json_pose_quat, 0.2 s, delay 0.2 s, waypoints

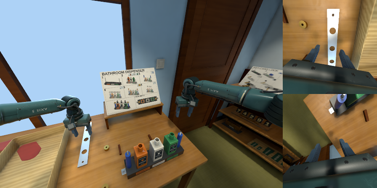R 553 -317 164, 0 -1 -100, 6 100 -1, 63. L 531 281 98, 0 -1 -100, -4 100 -1, 65. Base. Camera 120 -10 546, 88 -9 -46, -11 -99 0
{"right": {"position": [0.553, -0.317, 0.164], "rotation": [0.002, 0.030, 1.000, -0.004], "gripper": 0.063}, "left": {"position": [0.531, 0.281, 0.098], "rotation": [0.002, 0.019, -1.000, 0.006], "gripper": 0.065}, "base": [0.000, 0.000, 0.000]}

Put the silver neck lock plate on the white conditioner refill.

{"right": {"position": [0.553, -0.318, 0.164]}, "left": {"position": [0.558, 0.298, 0.053], "rotation": [-0.001, 0.135, -0.991, 0.008]}}
